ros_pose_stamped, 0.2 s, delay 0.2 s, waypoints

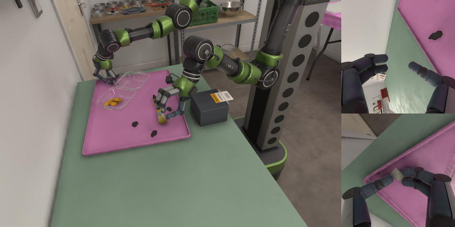R 776 -103 843, 0 0 -100, -85 53 -1, 15, tips 0 -18 128, 12 15 130, -12 14 130. L 587 367 959, 78 43 -45, -40 -21 -89, 39, tips 0 29 129, 12 -27 130, -12 -27 131. Base. Camera 663 900 1411, -14 -75 -64, -97 25 -7
right_pose: {position: {x: 0.7764, y: -0.1032, z: 0.8433}, orientation: {x: -0.486, y: 0.874, z: -0.003, w: 0.001}}
right_gripper: {position: 0.0155}
right_thumb: {thumb_x: 0.0000, thumb_y: -0.0180, thumb_z: 0.1281}
right_index: {index_x: 0.0115, index_y: 0.0151, index_z: 0.1303}
right_middle: {middle_x: -0.0115, middle_y: 0.0140, middle_z: 0.1301}
left_pose: {position: {x: 0.5872, y: 0.3669, z: 0.9590}, orientation: {x: -0.733, y: 0.436, z: -0.265, w: 0.450}}
left_gripper: {position: 0.0392}
left_thumb: {thumb_x: 0.0000, thumb_y: 0.0289, thumb_z: 0.1291}
left_index: {index_x: 0.0115, index_y: -0.0273, index_z: 0.1303}
left_middle: {middle_x: -0.0115, middle_y: -0.0275, middle_z: 0.1305}
base: {forward: 0.0000, left: 0.0000, turn_left: 0.000}

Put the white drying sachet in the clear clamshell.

right_pose: {position: {x: 0.7748, y: -0.1030, z: 0.8510}, orientation: {x: -0.485, y: 0.875, z: 0.000, w: -0.002}}
right_gripper: {position: 0.0003}
right_thumb: {thumb_x: 0.0000, thumb_y: -0.0143, thumb_z: 0.1262}
right_index: {index_x: 0.0115, index_y: 0.0111, index_z: 0.1291}
right_middle: {middle_x: -0.0115, middle_y: 0.0115, middle_z: 0.1286}
left_pose: {position: {x: 0.5877, y: 0.3675, z: 0.9588}, orientation: {x: -0.733, y: 0.436, z: -0.266, w: 0.450}}
left_gripper: {position: 0.0382}
left_thumb: {thumb_x: 0.0000, thumb_y: 0.0290, thumb_z: 0.1291}
left_index: {index_x: 0.0115, index_y: -0.0280, index_z: 0.1300}
left_middle: {middle_x: -0.0115, middle_y: -0.0278, middle_z: 0.1304}
base: {forward: 0.0004, left: -0.0001, turn_left: 0.000}
